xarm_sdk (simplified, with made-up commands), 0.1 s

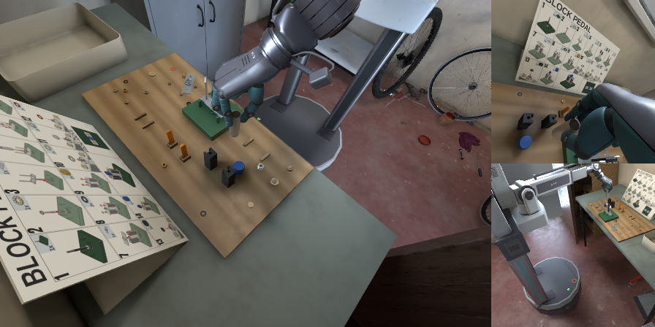R 733 -4 985, 0 1 -100, 71 -70 0, 14, tips 15 32 122, 24 61 123, 6 60 123, -8 28 64, -17 31 56. Base. Camera 989 154 1325, -46 -21 -86, -57 82 11
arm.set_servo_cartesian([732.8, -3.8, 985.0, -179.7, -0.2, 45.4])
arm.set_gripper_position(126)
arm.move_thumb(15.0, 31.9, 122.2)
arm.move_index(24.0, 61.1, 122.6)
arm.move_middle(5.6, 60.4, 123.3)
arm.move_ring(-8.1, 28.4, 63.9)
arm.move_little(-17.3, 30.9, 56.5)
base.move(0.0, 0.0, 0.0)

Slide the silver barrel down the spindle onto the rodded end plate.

arm.set_servo_cartesian([703.2, -48.7, 998.1, -180.1, -0.4, 61.3])
arm.set_gripper_position(4)
arm.move_thumb(16.0, 45.2, 117.9)
arm.move_index(23.3, 57.1, 121.8)
arm.move_middle(5.8, 53.1, 120.2)
arm.move_ring(-8.1, 28.5, 63.0)
arm.move_little(-16.4, 30.9, 57.9)
